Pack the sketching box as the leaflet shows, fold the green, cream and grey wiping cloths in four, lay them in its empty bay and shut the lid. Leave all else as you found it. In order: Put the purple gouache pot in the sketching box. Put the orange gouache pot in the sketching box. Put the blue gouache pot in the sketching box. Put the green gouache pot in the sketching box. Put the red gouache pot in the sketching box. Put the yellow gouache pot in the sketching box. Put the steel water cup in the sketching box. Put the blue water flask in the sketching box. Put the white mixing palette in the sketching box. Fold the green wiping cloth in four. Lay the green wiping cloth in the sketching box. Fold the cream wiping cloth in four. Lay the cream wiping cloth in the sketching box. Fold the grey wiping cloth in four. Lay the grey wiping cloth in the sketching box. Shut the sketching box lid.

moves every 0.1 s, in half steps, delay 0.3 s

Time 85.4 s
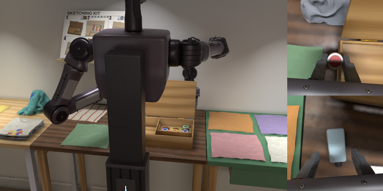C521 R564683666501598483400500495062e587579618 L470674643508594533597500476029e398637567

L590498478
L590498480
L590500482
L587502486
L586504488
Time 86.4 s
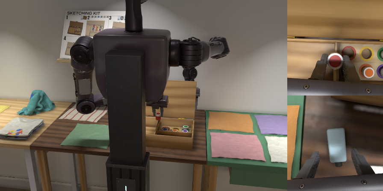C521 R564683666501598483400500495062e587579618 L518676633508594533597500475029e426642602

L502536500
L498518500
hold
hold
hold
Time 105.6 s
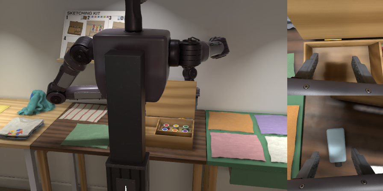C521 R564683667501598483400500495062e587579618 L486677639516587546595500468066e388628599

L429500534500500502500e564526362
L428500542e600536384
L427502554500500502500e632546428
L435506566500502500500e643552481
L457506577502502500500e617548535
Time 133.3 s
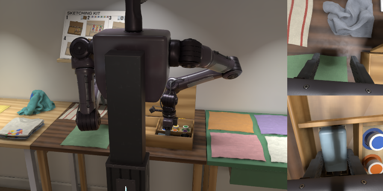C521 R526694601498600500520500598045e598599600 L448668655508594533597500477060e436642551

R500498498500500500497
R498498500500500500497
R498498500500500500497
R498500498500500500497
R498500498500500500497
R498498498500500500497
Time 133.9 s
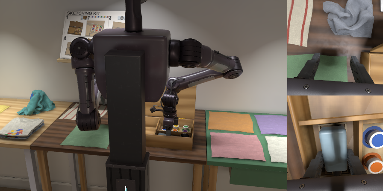C521 R527694601498600500520500598045e599599599 L448668655508594533597500477060e436642551

R498498500502500500497
R498498500502500500497
hold
R500498498
hold
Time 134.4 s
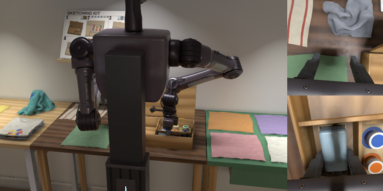C521 R527694601497600501520500598045e599599599 L448668655508594533597500477060e436642551

R501500496
R501502496499500496497
R500502498498500491497
R498502500499500487497
R498502500499500487497
R496502499498500491500
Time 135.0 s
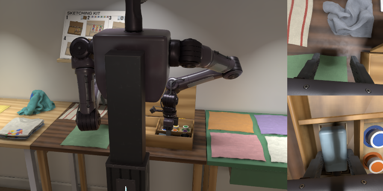C521 R527694600499600500520500598045e598599599 L448668655508594533597500477060e436642551

R498500498499500496497
R500498498500500500497
R500498498500500500497
R498498498500500500497
R498500498501500496497e486496516
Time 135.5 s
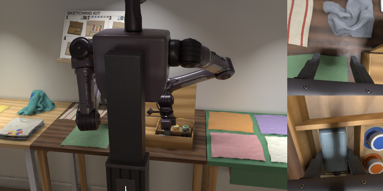C521 R527695600507600499520500598045e592602605 L448668655508594533597500477060e436642551

R498502500499500494500e476494526
R498502502499500494500e476494526
R498502500499500494500e481496521
R498502498499500496497e489496514
hold
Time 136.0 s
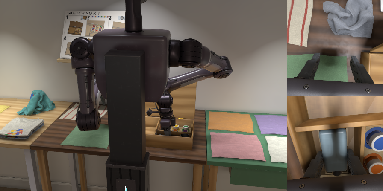C521 R527696601510600498520500598045e589601608 L448668655508594533597500477060e436642551

R500500498500500500497
hold
R500500498500500500510
R500500498500500500505
R500498498e498490508
Re498488508
hold
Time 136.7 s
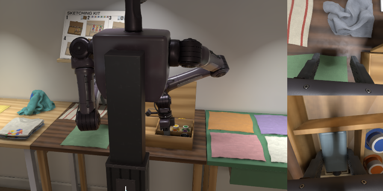C521 R527696601512599498520500598045e586600611 L448668655508594533597500477060e436641551

hold
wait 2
R498498498
R498490498e499492506
R498478498e497476516
R498450500e491442533
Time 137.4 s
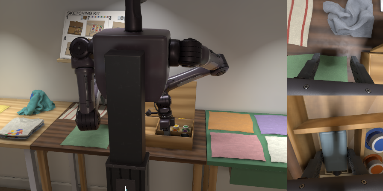C521 R527696601512599497520500598050e586599612 L448668655508594533597500477060e436641551

R498428500e485418540
R500448498e490438527
R501482496
hold
hold
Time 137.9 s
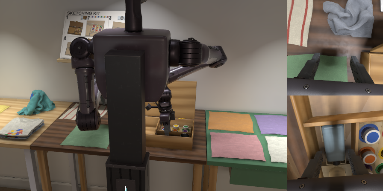C521 R527686601512599498520500598050e584588618 L448668655508594533597500477060e436641551

hold
hold
R531482509503512507496
R563464520505522513500
R581462523506526518500
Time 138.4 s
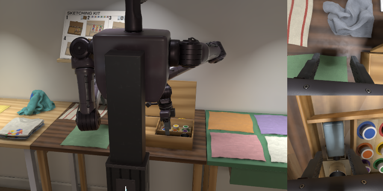C521 R527684601512599497520500598050e583585619 L448668655508594533597500477060e436642551

R585468524506528518500
R584478526505528513497
R584486528504526509500
R584492530505524507497
R586494530503524505500
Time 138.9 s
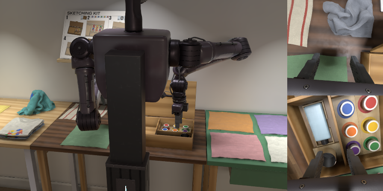C521 R543676606500600500538500593046e608575593 L449668655508594533597500477060e436641551

R585496532504524503497
R585496534504524503496
R581498544503526505500
R575498553503526505500
R569500560504526503500
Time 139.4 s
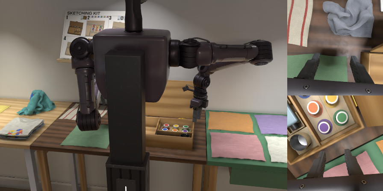C521 R567674614494600505558500581037e617573563 L448668655508594533597500477060e436642551

R562502566504526501500e501494533
R548504573504526501500e497492551
R534506583502526500500e492492568
R520510588502522500500
R512510590502520498500
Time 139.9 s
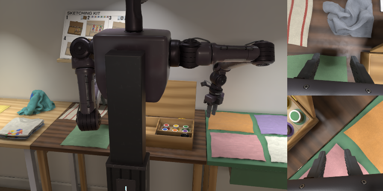C521 R588674630491599510577500564036e618572561 L449668655508594533597500477060e436642551

R506512589500520498500
R499514590500520500500
R490516588500522500500
R478516583498526498500e452514590
R458514575498524498500
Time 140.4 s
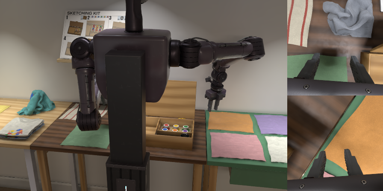C521 R594678654493599512589500546036e613572582 L449668655508594533597500477060e436642551

R439510567498522498500
R427508554498520500500
R422506549498520500500
R420506542496518497500
R415508535498518498500e436516552
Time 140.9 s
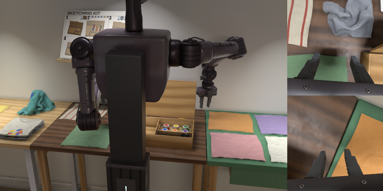C521 R586682677497599511597500526036e601577605 L449668655508594533597500477060e436641551

R412508528498518500500e435514546
R410508522498516500500e434518541
R408510519500514500500e436520533
R410510518502512500500e434520533
R410508518500512500500
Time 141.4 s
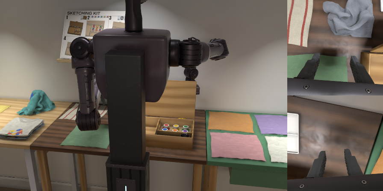C521 R563685688499600509600500508036e584582619 L448668655508594533597500477060e436641551

R409508515500512500500
R417508513500510500500
R430508510500508500500
R445504509502508500500
R460502504
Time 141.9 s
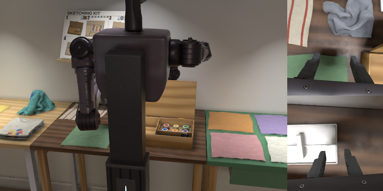C521 R538688694500600508600500495036e566587627 L448668655508594533597500477060e436641551

R482500500500502500500
R496498499
hold
hold
hold
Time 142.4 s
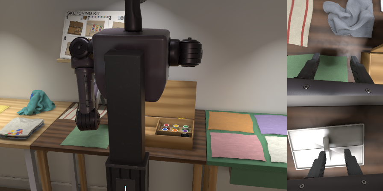C521 R524690697501600508599500489036e553590629 L448668655508594533597500477060e436641551

hold
R503496496
R503496495
hold
hold
hold
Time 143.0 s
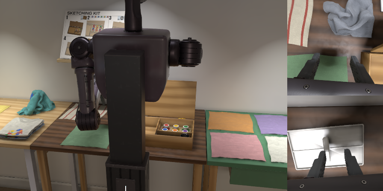C521 R525689697501600508599500489036e553590629 L448668655508594533597500477060e436641551

R488506499
R475514501
R473524500
R480534500
R490532498
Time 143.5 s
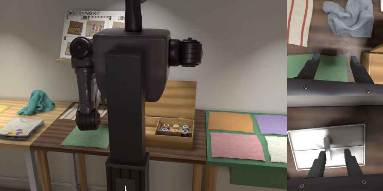C521 R523691697501600508599500489036e552590629 L448668655508594533597500477060e436641551

R498524498
R503512496
R501502494
hold
R503496496502500500494
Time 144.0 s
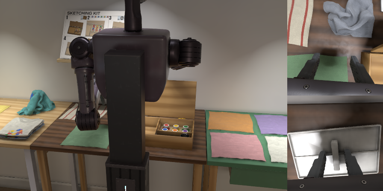C521 R519698698501600508599500489036e540596628 L448668655508594533597500477060e436641551

hold
R501498496500500500500
hold
R499496494500500500494
hold
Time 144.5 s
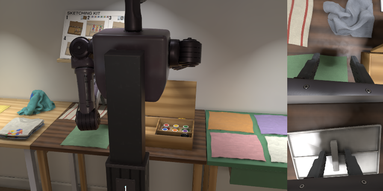C521 R520699698501600509599500489033e541596628 L448668655508594533597500477060e436641551

R503498496500500500494
R501498496
R499498494500500500494
hold
R503496496500500500496
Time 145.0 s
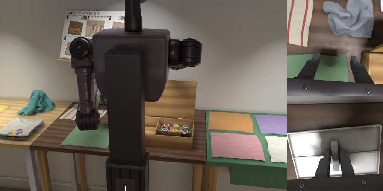C521 R519699698501600508599500489018e540596628 L448668655508594533597500477060e436641551

hold
hold
hold
hold
hold
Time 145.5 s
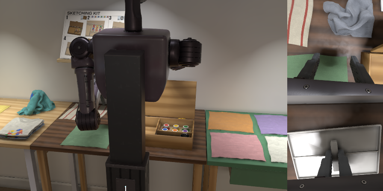C521 R520699698501600508599500489012e539596628 L448668655508594533597500477060e436641551

R502496492
hold
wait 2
R503476495
R512456492
R539452488500498500500e573462505
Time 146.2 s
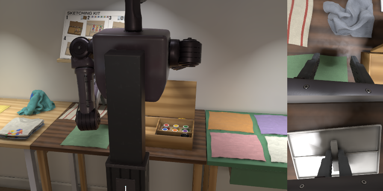C521 R520698697501600508599500489012e541596628 L448668655508594533597500477060e436641551

R565460483500494500500
R582472480500494500500
R586484479500494500500
R587492477500494500500
R587494477500494500500
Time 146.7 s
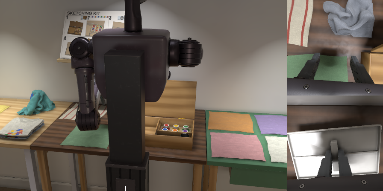C521 R530689695501600509600500492012e557589629 L448668655508594533597500477060e436641551

R587494477500494500500e556486479
R587492477500494500500
R587490477500494500500
R585490475500492500500
R583490473500490500500
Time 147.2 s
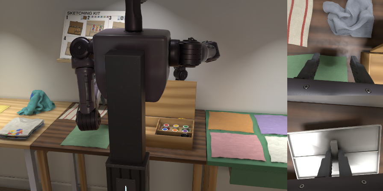C521 R554687690500600509600500498012e577585623 L448668655508594533597500477060e436641551

R584490471500490500500
R582488468500490500500e539482469
R581488466500490500500
R577486463500488500500
R577486457500488498500
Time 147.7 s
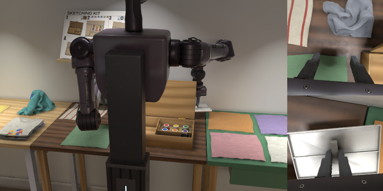C521 R578685683499600509600500506012e592582613 L449668655508594533597500477060e436641551

R570484449500488498500
R561480441500490500500
R540476429e541480441
R522476417498502500500e539480433
R508478412498506500500e535488423
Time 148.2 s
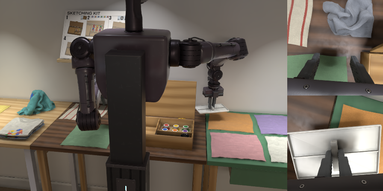C521 R599682671499600509598500518012e604577601 L449668655508594533597500477060e436641551

R503480411500506500500e533490423
R496482411500504500500
R492484412500504500500
R482488412500508500500
R469492416500512500500
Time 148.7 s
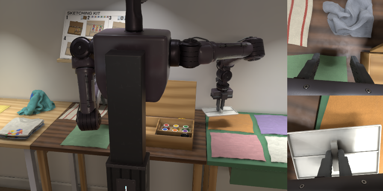C521 R604676648499600509599500515012e614572580 L449668655508594533597500477060e436641551

R455494423500514500500
R445494429498514500500
R436496437498514500500
R428496446500514500500
R420496461500514500500
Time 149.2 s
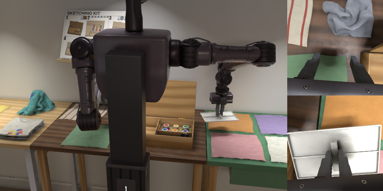C521 R598674628500600509600500507012e618573558 L449668655508594533597500477060e436641551

R415498478500514502500
R413498498500512502500
R410498510500510500500e495498593
R409498515500510500500e487496608
R411498516500508500500e479502608
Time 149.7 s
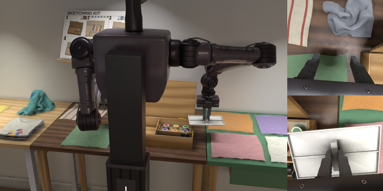C521 R575674615501600509600500492012e618574556 L449668655508594533597500477060e436641551

R411500514500508500500e465510609
R411502514500510500500e459510608
R424508513500508502500e456514591 Le497500504
R439516516e457516569
R460524514500502500500
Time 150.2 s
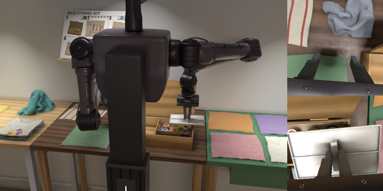C521 R553674619502600509599500484012e613575584 L448668655508594533597500477060e436642551

R479522514
R491514506
hold
hold
hold
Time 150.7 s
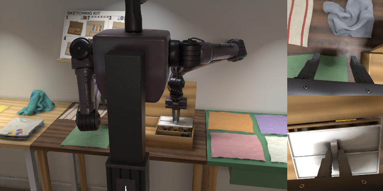C521 R539679624502600508598500480012e603579602 L448668655508594533597500477060e436642551

hold
hold
R498500500
R498500502
R498500502
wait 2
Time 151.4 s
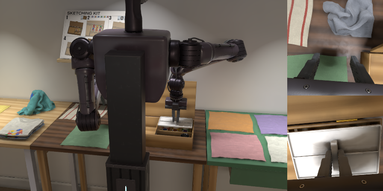C521 R539680624502600508598500480012e602579602 L448668655508594533597500477060e436642551

R500500498
R500504498
R500510500
R498512500
R498514498
R498516498
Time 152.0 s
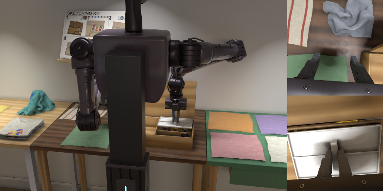C521 R539681624502600508598500480012e602580602 L448668655508594533597500477060e436642551

R498516498
R498514498
R498510498
R498508500
hold
